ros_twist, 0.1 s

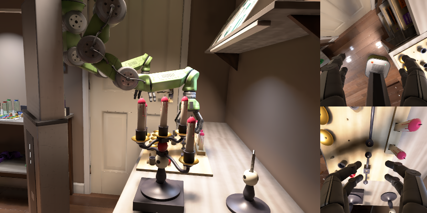R 418 -346 936, -8 -15 -99, 81 -59 2, 54, tips 19 -35 146, 18 35 146, -18 35 146, -18 -34 146. L 546 181 1011, 0 0 -100, 17 -98 0, 126, tips 18 74 147, 18 -74 147, -18 -74 147, -18 74 147. Base. Camera -344 -1014 1217, 64 75 -17, 76 -65 4

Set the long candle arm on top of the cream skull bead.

right_twist: {linear: {x: 0.127, y: 0.213, z: -0.067}, angular: {x: -0.04, y: 0.00, z: -0.18}}
right_gripper: {position: 0.055}
right_thumb: {thumb_x: 0.000, thumb_y: 0.000, thumb_z: 0.000}
right_index: {index_x: 0.000, index_y: 0.000, index_z: 0.000}
right_middle: {middle_x: 0.000, middle_y: 0.000, middle_z: 0.000}
right_ring: {ring_x: 0.000, ring_y: 0.000, ring_z: 0.000}
left_twist: {linear: {x: 0.000, y: 0.000, z: 0.000}, angular: {x: 0.00, y: 0.00, z: 0.00}}
left_gripper: {position: 0.126}
left_thumb: {thumb_x: 0.000, thumb_y: 0.000, thumb_z: 0.000}
left_index: {index_x: 0.000, index_y: 0.000, index_z: 0.000}
left_middle: {middle_x: 0.000, middle_y: 0.000, middle_z: 0.000}
left_ring: {ring_x: 0.000, ring_y: 0.000, ring_z: 0.000}
cmd_vel: {linear: {x: 0.000, y: 0.000}, angular: {z: 0.00}}
